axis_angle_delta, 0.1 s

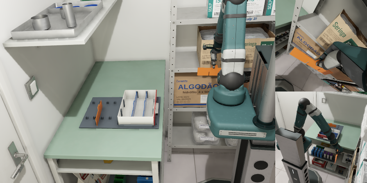R 97 -422 181, -1 14 -99, 5 -99 -14, 0, tips 15 40 124, 16 52 125, 6 45 64. Base. Camera 244 1055 920, 19 -83 -53, -98 -18 -8

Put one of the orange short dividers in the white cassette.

position: 0.0 0.0 0.0; rotation: -0.08 0.87 -0.49 0.2; thumb: 0.2 1.3 -0.5; index: 0.2 -1.3 -0.5; middle: 0.0 0.0 0.0
base: 0.0 0.0 5.4
